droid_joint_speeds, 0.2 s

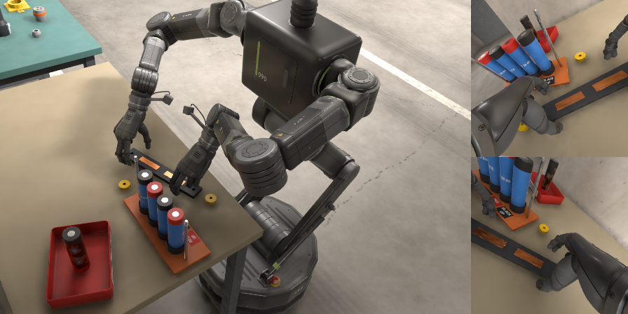R joints 34 62 -51 122 46 -54 41, 413 -202 33, -5 17 -98, 95 31 0, 75, tips 15 2 124, 23 92 125, 7 92 125, -10 40 66, -21 39 60. L joints 86 8 -115 120 39 -93 142, 355 -27 32, 5 -16 -99, -95 -32 0, 75, tips 15 -2 124, 24 -91 125, 6 -92 125, -10 -40 66, -22 -39 60. Torso joints 272. Base. Camera 805 651 925, -49 -52 -69, -78 62 9

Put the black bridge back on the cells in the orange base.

[-0.11, -0.03, -0.02, -0.05, -0.15, 0.08, 0.06, 0.46, 0.000, 0.049, 0.000, 0.000, -0.050, 0.000, 0.000, -0.049, 0.000, 0.000, 0.000, 0.000, 0.000, 0.000, 0.000, -0.09, -0.02, -0.08, -0.07, -0.12, 0.06, -0.02, 0.45, 0.000, -0.049, 0.000, 0.000, 0.049, 0.000, 0.000, 0.048, 0.000, 0.000, 0.000, 0.000, 0.000, 0.000, 0.000, 0.000, 0.000, 0.000, 0.00]
